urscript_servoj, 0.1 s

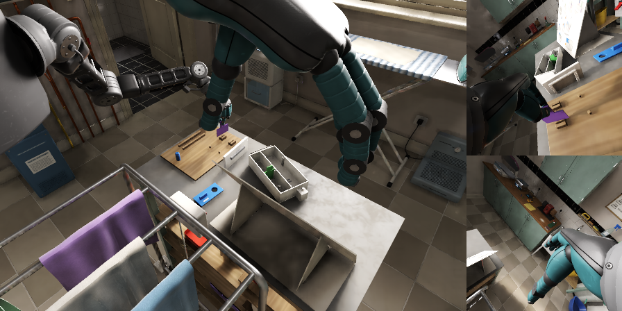R joints 111 13 -76 60 -109 91 -134, 658 -44 663, 0 0 -100, 100 0 0, 96, tips 15 -12 123, 21 106 124, 4 106 125, -13 107 122. L joints -25 29 52 81 77 -70 -69, 276 656 101, 10 -5 -99, -97 21 -11, 0, tips 14 -41 123, 17 -52 125, 6 -43 71, -10 -40 63. Torso joints 543. Base. Camera 697 -222 806, -29 67 -68, 93 37 -3
servoj([1.9384, 0.2190, -1.3230, 1.0527, -1.8970, 1.5923, -2.3455]) # right
rq_move(0) # right
set_thumb([0.015, -0.012, 0.123]) # right
set_index([0.021, 0.106, 0.124]) # right
set_middle([0.004, 0.106, 0.125]) # right
set_ring([-0.013, 0.107, 0.122]) # right
servoj([-0.4341, 0.4989, 0.9075, 1.4224, 1.3473, -1.2279, -1.2016]) # left
rq_move(255) # left
set_thumb([0.014, -0.041, 0.123]) # left
set_index([0.017, -0.052, 0.125]) # left
set_middle([0.006, -0.043, 0.071]) # left
set_ring([-0.010, -0.040, 0.063]) # left
set_torso([0.543])
set_base([0.000, 0.000, 0.0000])

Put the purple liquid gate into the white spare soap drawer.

servoj([1.9387, 0.2182, -1.3231, 1.0514, -1.8972, 1.5920, -2.3460]) # right
servoj([-0.4509, 0.5205, 0.9287, 1.4998, 1.3539, -1.2694, -1.1223]) # left
set_thumb([0.019, -0.070, 0.109]) # left
set_index([0.023, -0.022, 0.109]) # left
set_middle([0.006, -0.043, 0.068]) # left
set_ring([-0.010, -0.040, 0.060]) # left
set_base([0.000, 0.000, -0.0001])
